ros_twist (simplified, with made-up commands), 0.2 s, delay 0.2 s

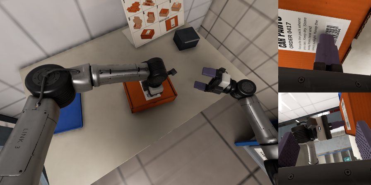R 493 -322 152, 45 89 -6, -10 -2 -100, 94. L 478 -96 102, 0 0 -100, -98 -21 0, 0. Base. Head -6 66. Camera 220 -7 677, 41 -4 -91, -11 -99 0

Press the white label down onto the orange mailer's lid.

right_twist: {linear: {x: 0.001, y: -0.003, z: 0.001}, angular: {x: 0.00, y: -0.01, z: 0.01}}
right_gripper: {position: 0.094}
left_twist: {linear: {x: -0.001, y: -0.001, z: -0.006}, angular: {x: 0.00, y: 0.00, z: 0.00}}
left_gripper: {position: 0.000}
cmd_vel: {linear: {x: 0.000, y: 0.000}, angular: {z: 0.00}}
head: {pan: 0.00, tilt: 0.00}
